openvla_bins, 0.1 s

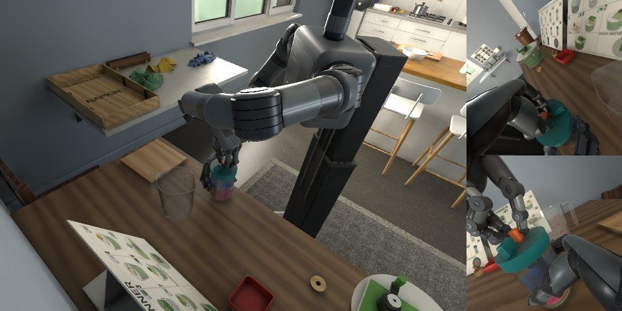R -42 96 936, 37 88 -30, -88 24 -40, 80, tips 16 -2 124, 28 93 125, 6 94 125, -17 92 121. L -31 23 865, -9 74 66, -68 -53 50, 11, tips 17 -31 123, 24 -57 124, 6 -59 124, -14 -43 56. Base. Camera 747, 10 -75 -65

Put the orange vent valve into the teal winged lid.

128 128 128 128 128 128 171 128 128 128 128 128 128 128 128 128 128 128 128 128 129 129 128 128 128 0 128 128 128 128 128 128 128 128 128 128 128 128 128 128 128
